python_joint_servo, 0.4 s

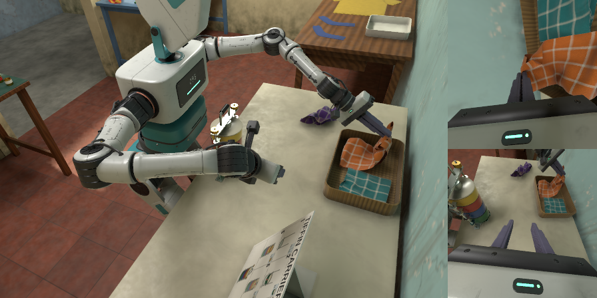R joints 124 63 -118 88 -36 70 -63, 506 -237 228, 14 69 -71, 98 -20 0, 49. L joints 99 18 -116 60 54 -35 -20, 809 142 139, 85 -5 -53, -53 4 -85, 3. Torso joints 285. Base. Camera 661 -837 855, -33 67 -66, 92 39 -6
right.servo_j([2.166, 1.099, -2.063, 1.539, -0.633, 1.215, -1.094])
right.gripper.move(0.049)
left.servo_j([1.734, 0.312, -2.031, 1.053, 0.943, -0.611, -0.354])
left.gripper.move(0.003)
torso.move(0.285)
base.move(0.000, 0.000, 0.000)

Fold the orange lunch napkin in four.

left.servo_j([1.689, 0.278, -2.028, 1.010, 0.824, -0.619, -0.242])
left.gripper.move(0.000)
